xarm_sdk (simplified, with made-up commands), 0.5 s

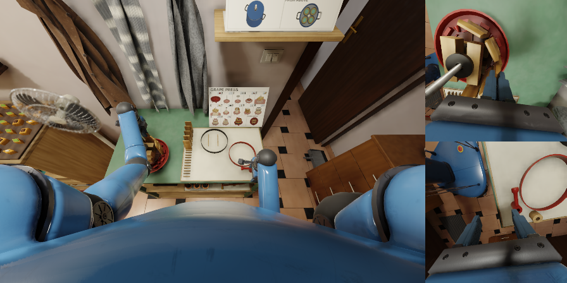R 321 -218 176, 0 0 -100, 100 -3 0, 67. L 568 421 189, 1 0 -100, 100 -2 1, 8. Base. Head 0 61. Camera 96 0 936, 49 0 -87, 0 -100 0
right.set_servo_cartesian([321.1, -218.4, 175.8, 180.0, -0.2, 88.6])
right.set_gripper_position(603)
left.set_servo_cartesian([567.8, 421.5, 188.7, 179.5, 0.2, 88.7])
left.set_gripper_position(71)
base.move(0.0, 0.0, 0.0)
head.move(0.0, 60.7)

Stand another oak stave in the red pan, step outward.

right.set_servo_cartesian([321.0, -218.6, 175.8, 180.0, -0.2, 88.6])
left.set_servo_cartesian([566.2, 421.4, 177.2, 179.5, 0.3, 88.9])
left.set_gripper_position(0)
base.move(0.0, 0.1, 0.0)
